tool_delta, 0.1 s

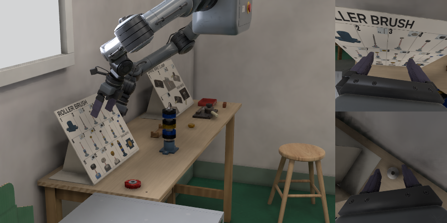R -269 640 2174, -40 90 -19, -42 0 91, 58. L -253 476 1850, -39 90 18, 42 0 91, 92. Base. Camera 709, 0 25 97, 100 0 0

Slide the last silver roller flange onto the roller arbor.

R499500504 L500500500 B500500500
